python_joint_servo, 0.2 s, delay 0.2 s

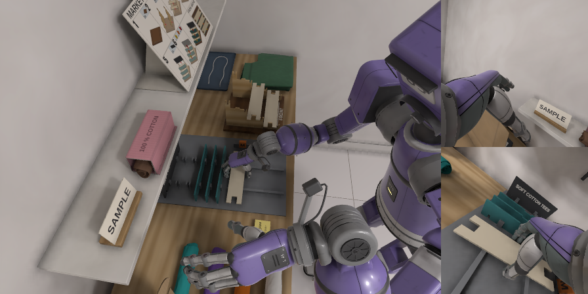R joints 19 26 -10 111 7 -71 31, 458 -258 29, 3 0 -100, 98 -21 3, 68, tips 15 5 125, 24 88 125, 7 88 125, -10 41 66. L joints 74 34 -13 126 24 -96 82, 551 206 518, 70 -46 -55, -68 -66 -31, 96, tips 15 12 123, 21 -106 124, 4 -106 125, -13 -107 122. Torso joints 486. Base. Camera 525 405 1026, -1 -63 -77, -100 7 -5
right.servo_j([0.325, 0.450, -0.166, 1.933, 0.125, -1.239, 0.537])
right.gripper.move(0.068)
right.move_thumb(0.015, 0.005, 0.125)
right.move_index(0.024, 0.088, 0.125)
right.move_middle(0.007, 0.088, 0.125)
right.move_ring(-0.010, 0.041, 0.066)
left.servo_j([1.283, 0.595, -0.221, 2.200, 0.424, -1.673, 1.432])
left.gripper.move(0.096)
left.move_thumb(0.015, 0.012, 0.123)
left.move_index(0.021, -0.106, 0.124)
left.move_middle(0.004, -0.106, 0.125)
left.move_ring(-0.013, -0.107, 0.122)
torso.move(0.486)
base.move(0.000, 0.000, 0.000)

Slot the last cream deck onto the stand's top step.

right.servo_j([0.323, 0.449, -0.166, 1.929, 0.124, -1.234, 0.537])
right.gripper.move(0.058)
right.move_thumb(0.015, 0.010, 0.124)
right.move_index(0.024, 0.083, 0.125)
right.move_middle(0.007, 0.083, 0.125)
right.move_ring(-0.010, 0.041, 0.065)
